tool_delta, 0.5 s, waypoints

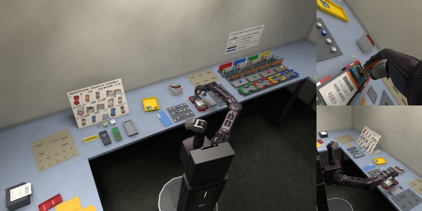R 349 1372 1480, -7 99 14, -72 -15 68, 0, tips 14 35 103, 22 49 107, 5 45 105, -9 36 47, -18 35 43. Base. Camera 2276, 1 72 70, 100 -1 0

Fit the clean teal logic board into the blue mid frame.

R489496504500500499500t500512495i497491497m500495497r500500500l500500500 B500500500
